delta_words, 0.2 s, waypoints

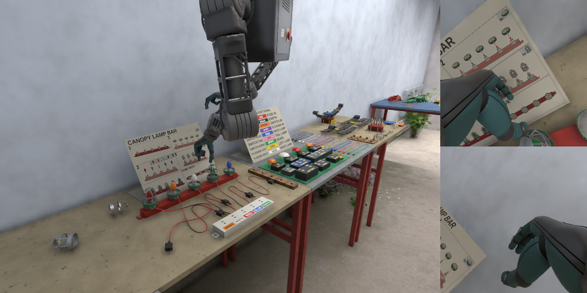R -50 262 1373, -56 82 12, -80 -58 17, 42, tips 15 18 124, 24 75 126, 6 75 125, -10 40 66. L -82 465 1166, 3 100 -2, 76 -4 -65, 31, tips 21 -20 123, 15 -89 126, 6 -43 74, -10 -40 66. Base. Camera 588, -1 32 95, 100 2 0

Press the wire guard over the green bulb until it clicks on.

R right 0 close 1t500500500r500500500 L right 23 up 14 near 5 tipaway 1 tipleft 1 close 3t499502501i500500500m500500501r500499499 B500500500
